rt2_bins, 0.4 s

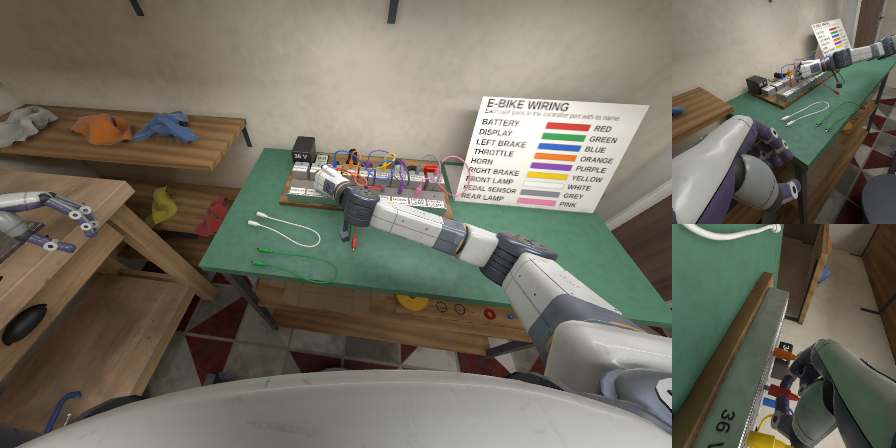R 657 -19 78, 87 -23 -43, 30 95 12, 1, tips 17 34 107, 19 54 110, 6 45 63, -10 43 56, -22 42 51. L 390 479 183, -25 -49 -84, -75 64 -15, 24, tips 15 -28 124, 21 -66 125, 4 -66 125, -12 -67 122, -27 -69 109. Base. Camera 124 -4 538, 61 -3 -79, -5 -100 0

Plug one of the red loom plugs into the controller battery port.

0 128 129 121 128 128 128 255 128 130 127 128 128 128 128 128 128 128 128 128 128 128 128 128 128 128 128 128 128 193 128 128 128 128 128 128 128 128 128 128 128 128 128 128 128 128 128 128
